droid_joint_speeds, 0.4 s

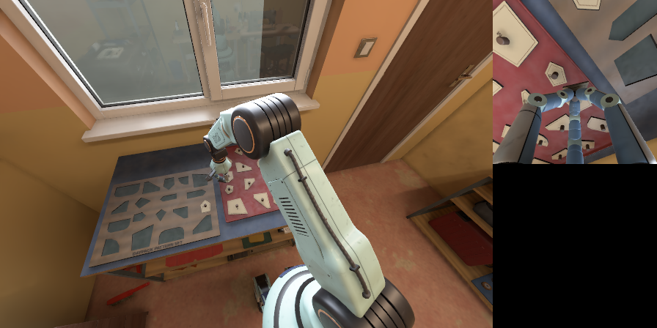R joints -21 46 87 -4 41 4, 516 205 68, 1 0 -100, 94 35 1, 7, tips 0 -11 146, 9 5 146, -11 6 146. Torso joints 289. Base. Head -13 52. Camera 45 193 754, 61 -14 -78, -22 -98 0

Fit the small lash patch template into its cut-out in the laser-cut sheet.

[-0.49, 0.13, -0.22, -0.08, 0.13, -0.80, 1.00, 0.000, 0.000, 0.000, 0.000, 0.000, 0.000, 0.000, 0.000, 0.000, 0.000, 0.000, 0.000, 0.000, 0.00, 0.00]
